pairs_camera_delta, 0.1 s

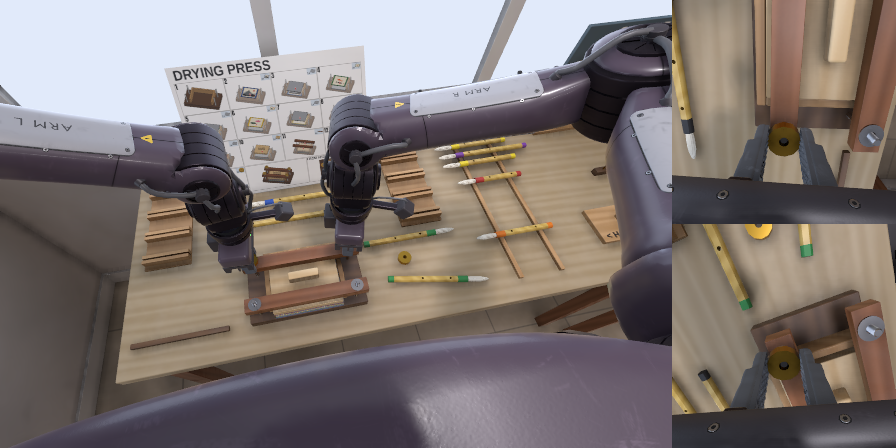R 25 37 653, 0 51 86, -7 85 -51, 28. L -167 70 634, 0 51 86, 14 85 -51, 27. Base. Head -12 59. Camera 1457, 0 -51 -86

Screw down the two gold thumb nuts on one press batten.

R: position x=+0 y=+0 z=+0 rotation rx=-0.1 ry=+2.8 rz=+4.7 grip=-11 | L: position x=+0 y=+0 z=+1 rotation rx=-0.1 ry=+2.6 rz=+4.3 grip=-9 | head pan=+0.2 tilt=-0.2
